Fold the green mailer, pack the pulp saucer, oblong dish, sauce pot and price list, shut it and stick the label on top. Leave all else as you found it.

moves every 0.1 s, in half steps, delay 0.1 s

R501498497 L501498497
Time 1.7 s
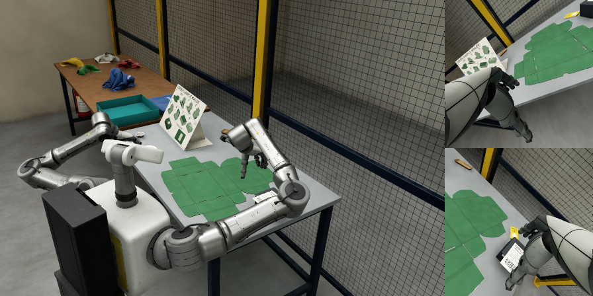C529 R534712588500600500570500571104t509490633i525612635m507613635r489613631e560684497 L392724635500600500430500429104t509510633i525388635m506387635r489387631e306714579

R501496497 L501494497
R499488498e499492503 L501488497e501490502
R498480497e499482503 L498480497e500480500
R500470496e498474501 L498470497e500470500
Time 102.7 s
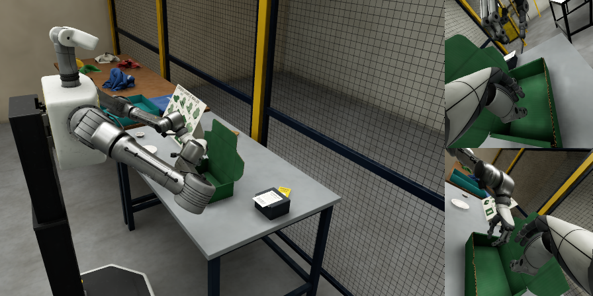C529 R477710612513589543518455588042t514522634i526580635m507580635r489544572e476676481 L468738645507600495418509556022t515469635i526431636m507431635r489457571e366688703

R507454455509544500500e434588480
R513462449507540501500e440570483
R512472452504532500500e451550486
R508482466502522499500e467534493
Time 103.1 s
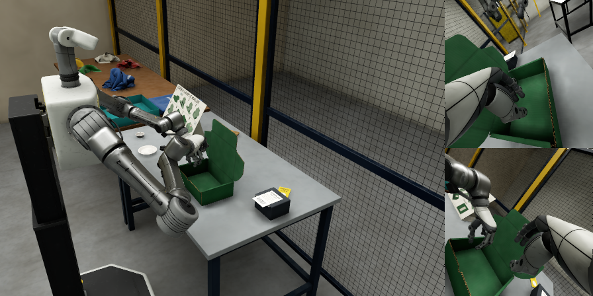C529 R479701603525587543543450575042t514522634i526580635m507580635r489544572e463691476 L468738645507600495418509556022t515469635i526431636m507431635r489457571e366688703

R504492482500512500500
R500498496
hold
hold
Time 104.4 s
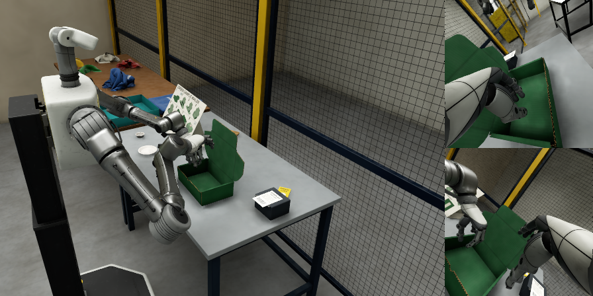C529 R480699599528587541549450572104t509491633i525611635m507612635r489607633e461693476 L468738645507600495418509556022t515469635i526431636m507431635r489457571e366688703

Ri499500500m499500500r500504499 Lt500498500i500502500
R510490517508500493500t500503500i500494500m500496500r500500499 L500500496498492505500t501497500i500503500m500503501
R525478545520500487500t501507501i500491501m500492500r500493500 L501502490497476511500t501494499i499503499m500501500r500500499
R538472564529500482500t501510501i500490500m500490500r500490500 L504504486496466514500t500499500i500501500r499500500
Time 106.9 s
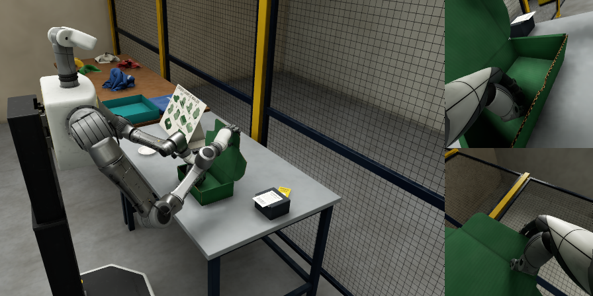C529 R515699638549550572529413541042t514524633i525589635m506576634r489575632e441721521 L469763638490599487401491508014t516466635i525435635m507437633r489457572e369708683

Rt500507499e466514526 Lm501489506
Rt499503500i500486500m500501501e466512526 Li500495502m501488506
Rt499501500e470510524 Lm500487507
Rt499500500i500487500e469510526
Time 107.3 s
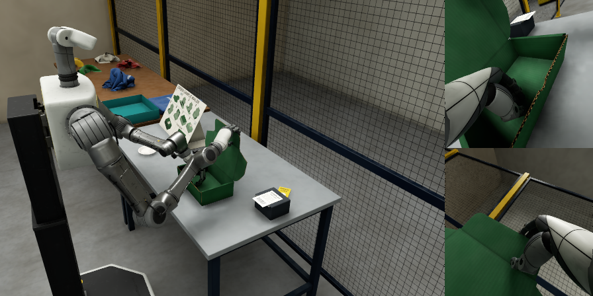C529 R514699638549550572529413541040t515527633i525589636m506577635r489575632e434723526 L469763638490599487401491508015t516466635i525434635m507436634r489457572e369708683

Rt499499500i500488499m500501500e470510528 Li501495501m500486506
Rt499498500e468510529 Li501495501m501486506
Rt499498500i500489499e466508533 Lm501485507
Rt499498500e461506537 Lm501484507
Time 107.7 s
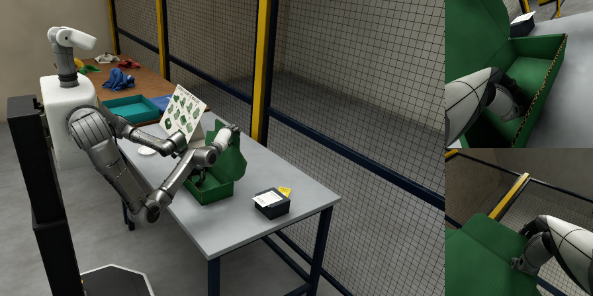C529 R515699638549550572529413540041t515526633i525588635m506578635r489575632e428725532 L469763638490599487401491508015t516466635i525434635m507436634r489457572e369708683

R500510500499500498500t499499500e461506540
R496512500506500494500t499501500i499488500e470506516 Lm501483507
R490512499512500489500t499502500m500499500 Li501495502m501482508
R488514500516500487500t500504500i499486500
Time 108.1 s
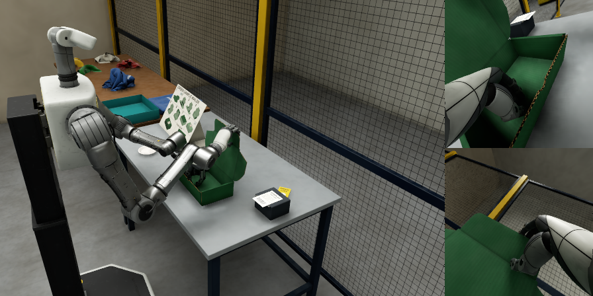C529 R514699638551544574525410536043t514524633i525589636m506578635r489575632e421726536 L469763638490599487401491508015t516466635i525433635m507436634r489457572e369708683

R488516500517498486500t500506499i500485499 Lm501481508
R493518504523498483500t500506499 Li502495501
R499522507526498481500t500505499i500487499 Lm500480507
R498526505518498488500t500501500i500496500
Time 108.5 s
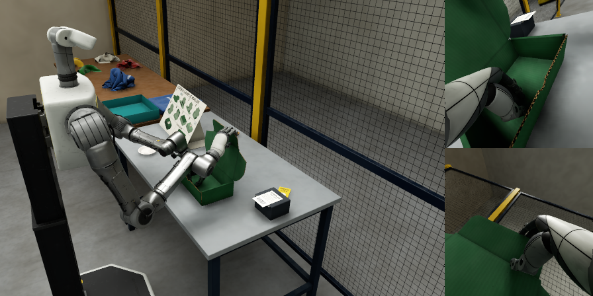C529 R512700638555524580514403520042t514525633i525589636m506577635r489576632e424726530 L469763638490599487401491508016t516466635i526432636m507436634r489457572e369708683

R493528499506498494500t500499500i500501500 Lm500479507
R489530497m500501500r500499500
R488532495m500499500 Li500497500m501478507
R490534494t500498501i500496501 Lm501478507
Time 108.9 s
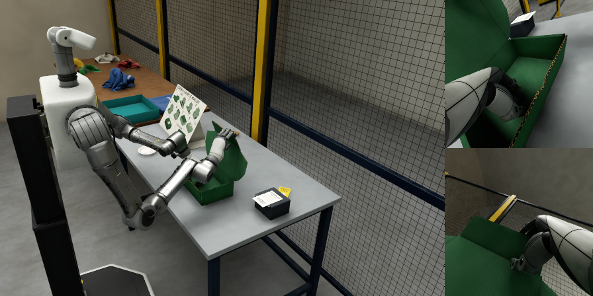C529 R510703637556520581511402517047t514525633i525595635m506581635r489580632e425727527 L469763638490599487401491508016t516466635i526432636m506435634r489457572e369708683

R491534496t499497501i500498501m500500499r500498499 Lm501477507
R491534496t499492500i500502500m500505499r500503499
R490532494t499494500i499498500r500503499 Li500499501m501476508
R487538493t499493500i499500501m500506500r500507499
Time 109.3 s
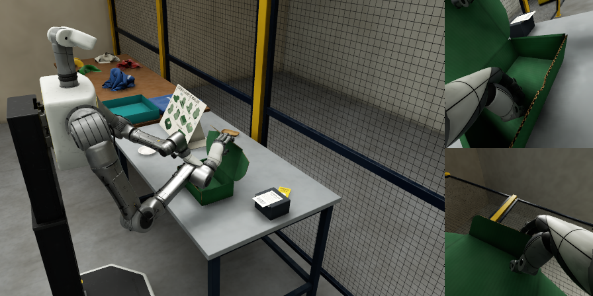C529 R508709636556520581511402517059t513518634i525599635m506587635r489584631e423727524 L469763638490599487401491508016t516466635i526432636m507435634r489457572e369708683

R485544490t499492500i499502501m500508500r500510500 Lm501476508
R492538477494500506500t498489500i500507500m500510500r500513499 Lm501475508
R496524463487500509500i500507500m500508500r500512499 Li499500500
R494518464479500516500i500505500r500508499
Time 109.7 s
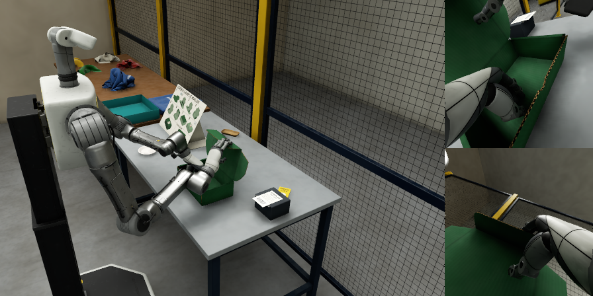C529 R506715631555525579514403521081t511507634i525608635m507601635r489599630e420728519 L469763638490599487401491508016t516466635i526432636m507435634r489457572e369708683

R490518474472500520500i499501500r500503500
R489518483467498523500i499498500m500496500r500496501 Li500501500m502474508
R489516488467498523500i499497500m499491500r500493501 Lm502474507
R486496487474500519500i500496500m499488500r500491501 Li500502499
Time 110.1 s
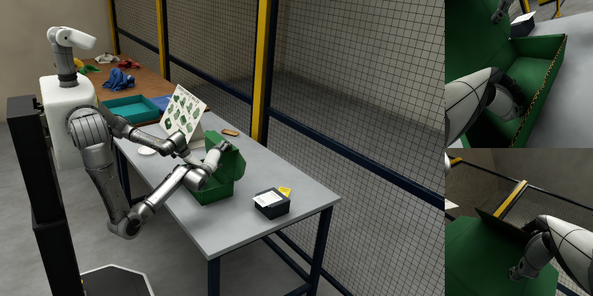C529 R503718627550548572527413540087t511506634i524609635m507608635r489605630e411730521 L469763638490599487401491508016t516466635i526432636m507435634r489457572e369708683

R486468487481500515500m499486500r500489501
R503436498483500514500i500498500m499486500r500489501 Lm501473507
R524416510483500514500m499488500r500492501e557488541 Lm501473508
R525434511487500509500i500498501m500492500r500499501e559486524
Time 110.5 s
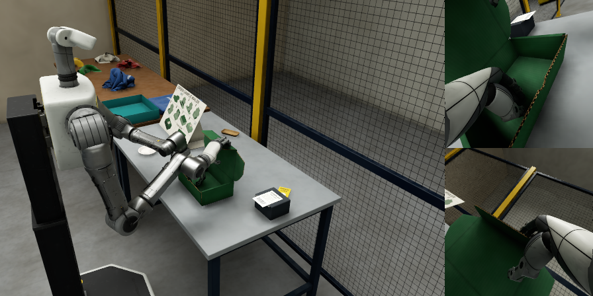C529 R503707626544562565535422551077t511506634i524605635m506593635r489593631e414729528 L469763638490599487401491508016t516466635i526433635m507435634r489457572e369708683

Ri500497501m500502501r500503500e530492509
R500494500i501497500m501505501r500504500
Ri501497500 Li500499501m501472508
Ri500498500m500503500
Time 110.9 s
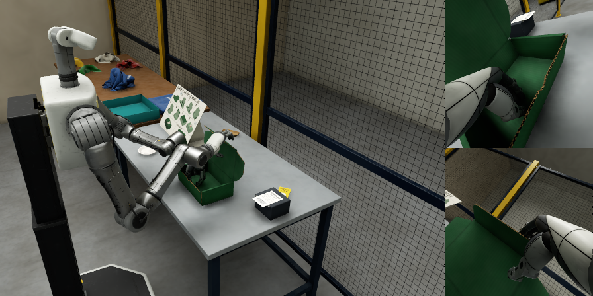C529 R505704627543565563536424553077t511506634i525602636m507595636r489597632e417728529 L469763638490599487401491508016t516466635i526434635m507435634r489457572e369708683

Ri500498500
R503502501i500497500
R505504502i500497500
Ri500497500
Li500499500
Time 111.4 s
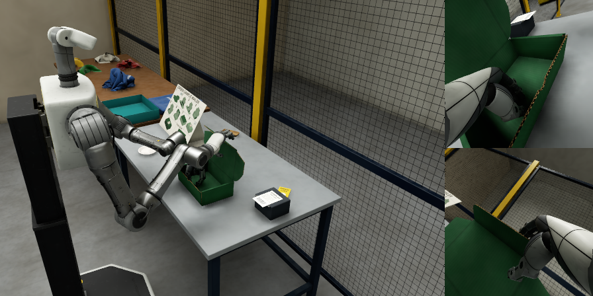C529 R505704627543564563536424553075t511506634i525598636m506597636r489597632e418728529 L469763638490599487401491508016t516466635i525434636m507435634r489457572e369708683

hold
hold
R494498456e513502438
R487496411e521500376
R486498389e510496364 Lm501472508
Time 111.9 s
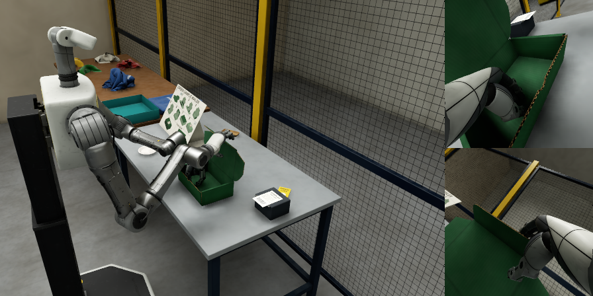C529 R504704621544565563536424553075t511506634i525597636m506597636r489597632e420728517 L469763638490599487401491508016t516466635i525434635m507435634r489457572e369708683

R488500397t500501500m500498500r500499500e499490382
R496506415498498508500t501504500i500501500m500495500r500496500 L497520502
R504514434494494515500
R517524452490492524500t501504500m500495500r500496500
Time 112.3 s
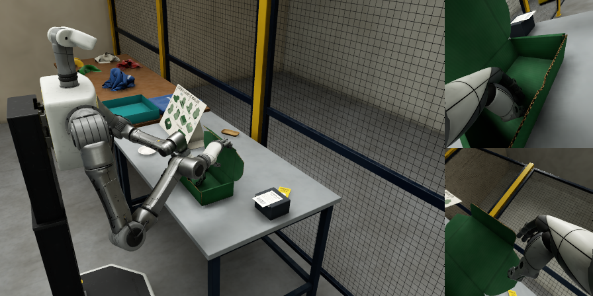C529 R502704601541566563538425554071t512508634i525597636m506593636r489594632e421725495 L469763638490599487401491508016t516466635i525433635m507434634r489457572e369708683

R525530468487490530500t501504500i500501500m500496500r500496500 Li501499500
R531534481486488533500t499500500m500499500
R532536484486486533500t500508500i500495500m500498500r500497500
R532538484486488533500t500501500i500500499r500499500
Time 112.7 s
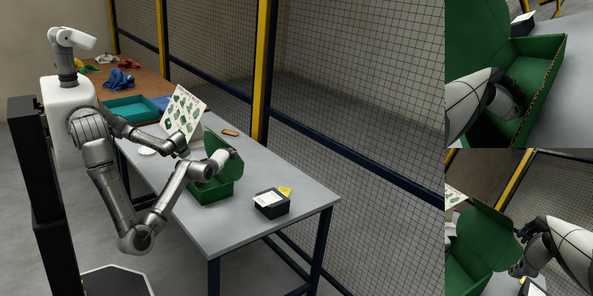C529 R507711595520578559548440564067t512511634i525598636m506590636r489590632e436716484 L469763638490599487401491508016t516466635i526433635m507435634r489457572e369708683

R532536484485488536500t500501500i500497500
R533538486485488536500i500496500
R533538486486488533500i500494500 Li500500501
R533538486486488533500i500495500 Li499500501
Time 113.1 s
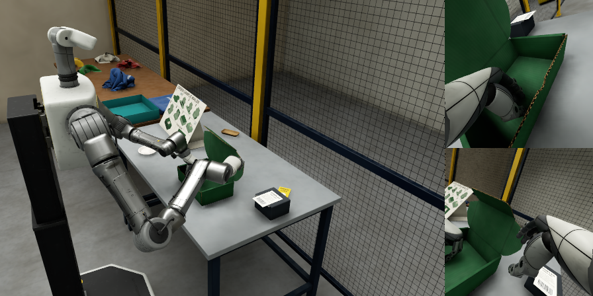C529 R513720591494586551555460573061t512513634i525593636m506588636r489589632e452703478 L469763638490599488401491508016t516466635i526433635m507435634r489457572e369708683

R533536486486488533500t500505500i500498500m500499500e560456513
R534538488484488534500t500501500i500498500m500500499
R536538491485490531500t500499500
R544534505489492525500m500501500 Lm502473508
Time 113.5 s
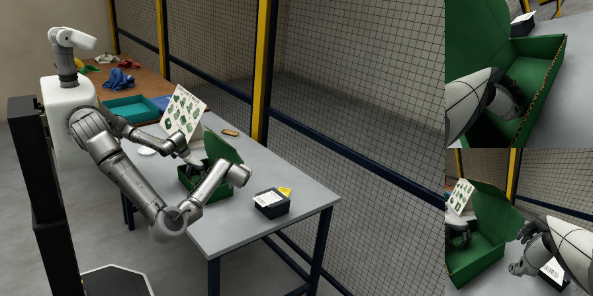C529 R519729588469586541555481581057t513515634i525589635m506588635r489589632e464695483 L469763638490599487401491508016t516466635i526434636m506434634r489457572e369708683

R550532525492494518500 Li500498500
R556526547
R545522564
R500516575499500498500
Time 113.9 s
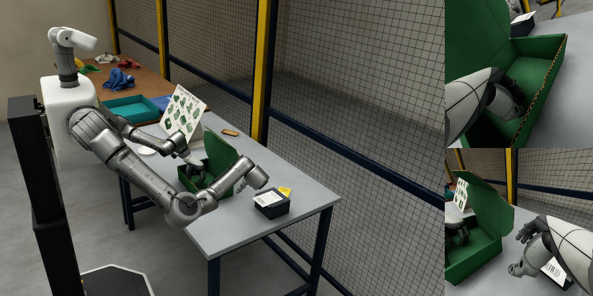C529 R529735594457583536553491584059t512513634i525589635m506589635r489589632e473692500 L469763638490599487401491508016t516466635i525434635m507435634r489457572e368708683

R456512570
R440506531 Lm502472508
R445500492
R457502476501500497500
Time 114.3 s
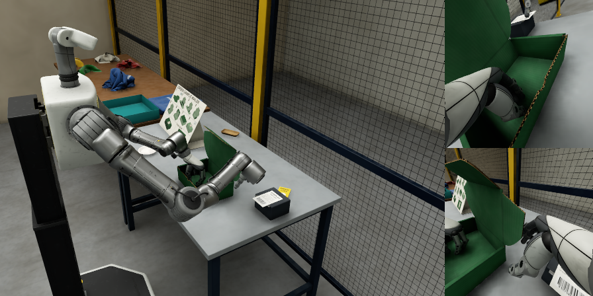C529 R521737604458584535553491584059t512513634i525589635m506589635r489589632e469696499 L469763638490599487401491508016t516466635i526433635m507434634r489457572e369708683

R464506481503500496500
R467506491503500496500
R465504499i500495500 Lm501473508
R464502509501498497500i500495500
